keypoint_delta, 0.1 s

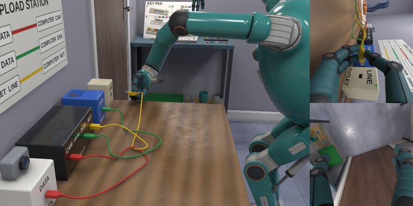R 243 175 1813, 0 100 0, -39 0 -92, 126, tips 0 -75 146, 12 74 147, -12 74 147. L -74 414 1119, -26 11 -96, -13 -99 -7, 6, tips 0 13 145, 12 -11 147, -12 -11 146. Base. Camera 474, 0 38 93, 100 -1 0

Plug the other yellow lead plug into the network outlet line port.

R500500500 L477505503501506501500493501t500485493i500513495m500512495
